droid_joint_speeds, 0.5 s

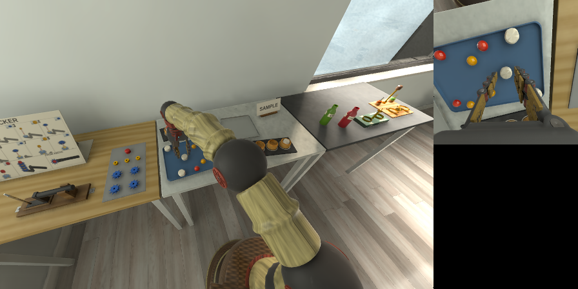R joints -43 11 49 51 0 69 26, 516 450 74, 0 -1 -100, -29 96 0, 43. Torso joints 101. Base. Camera 53 208 728, 64 8 -77, 13 -99 0

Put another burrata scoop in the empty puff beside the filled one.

[-0.02, 0.01, 0.01, 0.00, -0.01, -0.04, 0.01, 0.67, 0.000, 0.000, 0.000, 0.000]
